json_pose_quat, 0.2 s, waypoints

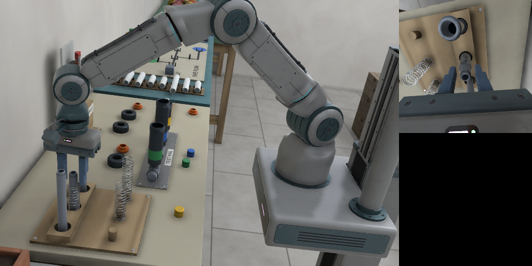R 629 197 926, 0 0 -100, 99 -11 0, 34. Camera 390 1003 1469, -3 -90 -44, -99 -2 12
{"arm": {"position": [0.629, 0.197, 0.926], "rotation": [0.000, -0.744, -0.668, 0.000], "gripper": 0.034}}

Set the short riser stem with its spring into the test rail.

{"arm": {"position": [0.628, 0.197, 0.926], "rotation": [0.005, -0.744, -0.668, 0.005], "gripper": 0.012}}
